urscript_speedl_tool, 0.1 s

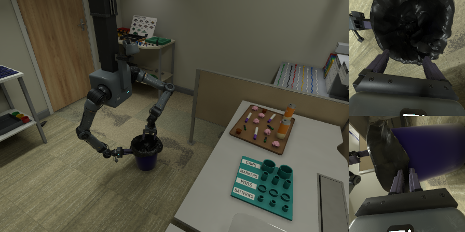R -352 1374 1432, 96 10 28, -9 100 -2, 18. L -175 1199 1429, -17 99 -4, 96 17 21, 90. Base. Camera 1581, 2 56 83, 100 -4 0

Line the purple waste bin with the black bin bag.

speedl(in_tool([-0.001, 0.007, -0.071, 0.00, 0.00, 0.00]), a=5) # right
rq_move(207) # right
speedl(in_tool([0.000, 0.000, 0.000, 0.00, 0.00, 0.00]), a=5) # left
rq_move(11) # left
set_base([0.000, 0.000, 0.00])
